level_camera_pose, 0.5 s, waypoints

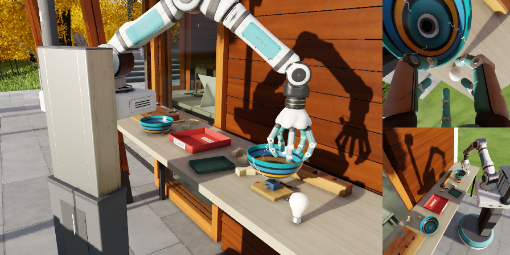R 318 350 912, 0 100 0, 28 0 -96, 70, tips 0 -43 146, 41 -13 146, 25 35 147, -25 35 147, -41 -13 147. Base. Camera 547, 0 28 96, 100 -1 0
R580587478500600500528500404070t500500500i500500500m500500500r500500500l500500500 B500500500

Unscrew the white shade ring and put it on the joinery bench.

R577589496499600500439500421071m500501500r500501500l499500500
